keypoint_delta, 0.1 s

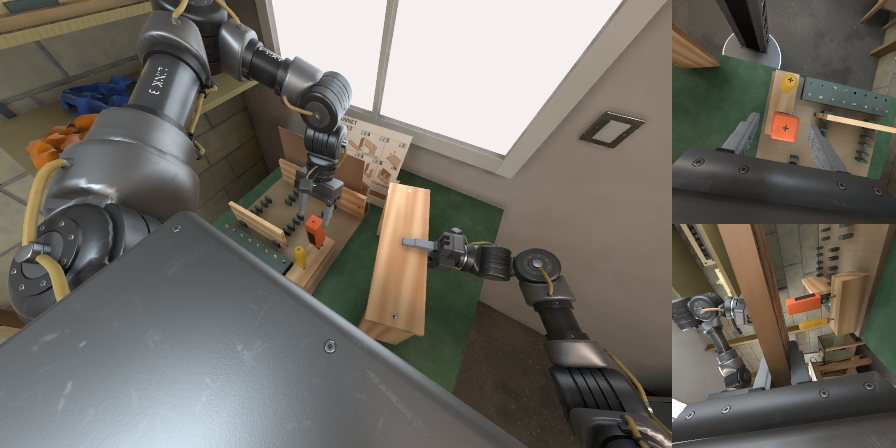R 180 503 284, -97 0 26, 0 100 0, 15. L -60 483 358, -19 94 -29, -84 0 54, 66. Base. Head 34 55. Camera 761, 0 82 57, 100 0 0

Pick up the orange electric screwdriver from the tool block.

R500500500500515500500485500 L491513501507502500508498501 B500500500
